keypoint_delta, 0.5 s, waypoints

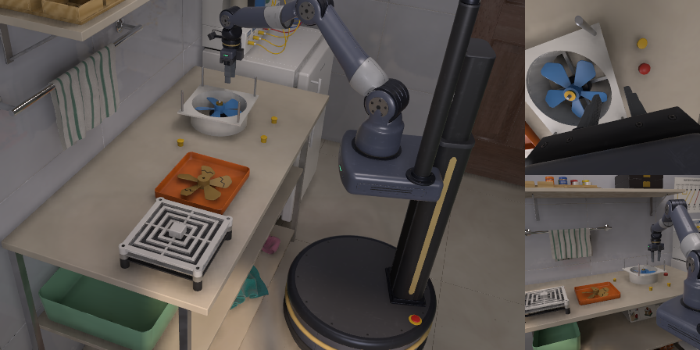R -53 954 1932, 1 100 -1, 26 1 96, 44. Base. Camera 1087, 4 58 81, 100 -7 0

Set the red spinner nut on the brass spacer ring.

R528545584498500499498500499 B500500500
